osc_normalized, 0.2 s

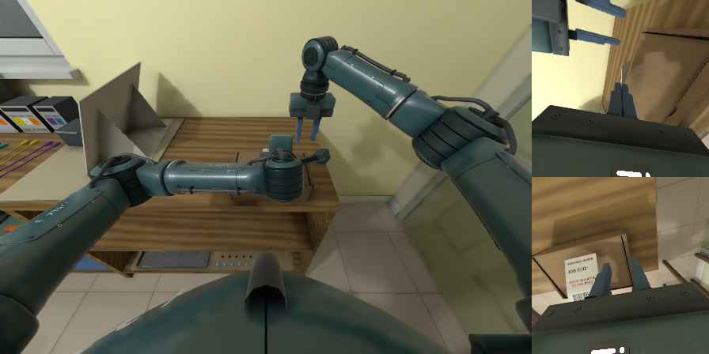R 579 -120 965, -1 -1 -100, -2 -100 1, 33. L 502 -31 967, 91 -1 -42, -42 0 -91, 0. Base. Head 0 45. Camera 111 1 1260, 71 0 -71, 0 -100 0

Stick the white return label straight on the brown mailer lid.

[0.000, 0.000, 0.000, 0.000, 0.000, 0.000, 0.40, 0.000, 0.000, 0.000, 0.000, 0.000, 0.000, 1.00, 0.000, 0.000, 0.000, 0.000, 0.000]
